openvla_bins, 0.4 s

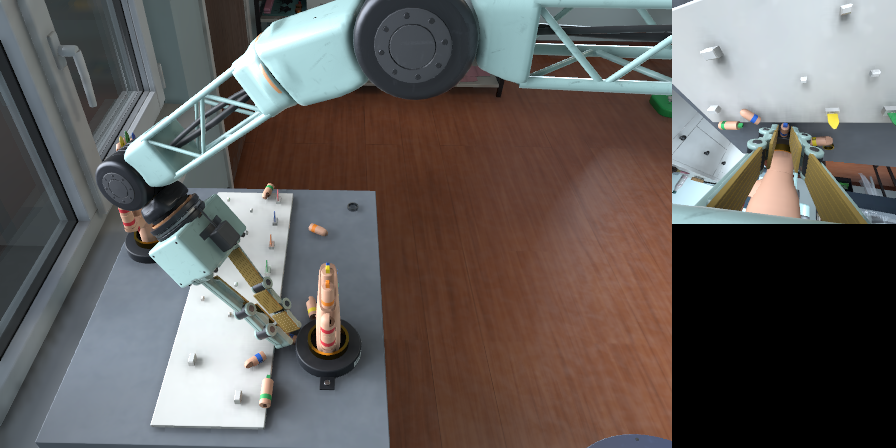R -91 174 896, 61 74 30, 33 -58 75, 24. Base. Camera 1544, 1 -74 -67

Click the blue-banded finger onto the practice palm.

128 128 128 128 128 128 0 128 128 128
